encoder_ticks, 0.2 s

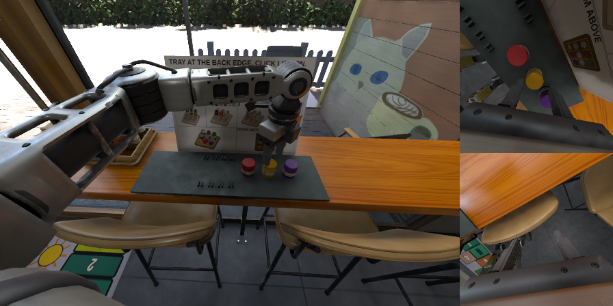R joints 127 71 -117 93 -78 98 20, 422 -416 184, 0 0 -100, 0 -100 0, 70. L joints 89 12 -88 77 89 -91 126, 483 8 83, 0 0 -100, 87 -50 0, 50. Torso joints 484. Base. Head 17 43. Camera 119 24 413, 70 22 -68, 29 -96 0
3492,2851,718,3106,1162,3160,2281,70,3063,2179,1046,2926,3057,1008,3477,50,484,0,0,2048,2243,2537

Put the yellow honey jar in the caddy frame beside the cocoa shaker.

3492,2851,718,3106,1162,3160,2281,70,3053,2184,1041,2934,3049,1016,3479,50,484,0,0,2048,2241,2537
